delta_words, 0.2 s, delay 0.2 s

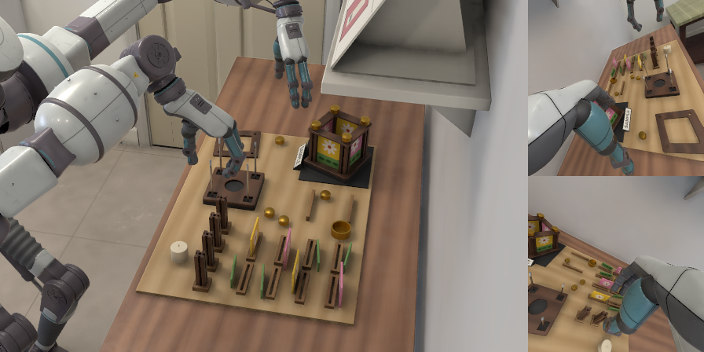R -102 890 1162, 0 100 0, 92 0 -38, 60, tips 22 12 154, 34 91 155, 9 94 155. L 64 942 1540, -2 100 -1, -33 0 95, 119, tips 21 14 152, 30 -130 154, 6 -130 154. Base. Camera 1114, 0 62 78, 100 0 0

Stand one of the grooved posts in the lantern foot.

R right 8 down 35 away 22 tipaway 1 ccw 3 close 25t500518500i500493500m500490500 L right 6 down 6 near 3 cw 3 B500500500
